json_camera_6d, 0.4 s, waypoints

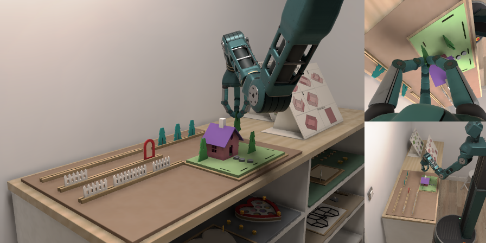R 183 -27 1220, 4 98 19, -22 20 -96, 1, tips 0 -8 150, 10 6 152, -6 4 151. Base. Camera 1193, -1 -97 -23
{"arm": {"position": [0.183, -0.027, 1.220], "rotation": [0.976, 0.003, -0.220, -0.216, 0.196, -0.957], "gripper": 0.001, "thumb": [0.000, -0.008, 0.150], "index": [0.010, 0.006, 0.152], "middle": [-0.006, 0.004, 0.151]}, "base": [0.000, 0.000, 0.000]}

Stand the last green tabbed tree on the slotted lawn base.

{"arm": {"position": [0.190, 0.006, 1.230], "rotation": [0.975, 0.003, -0.221, -0.217, 0.203, -0.955], "gripper": 0.002, "thumb": [0.000, 0.004, 0.144], "index": [-0.011, -0.006, 0.138], "middle": [0.010, -0.006, 0.139]}, "base": [0.000, 0.000, 0.000]}
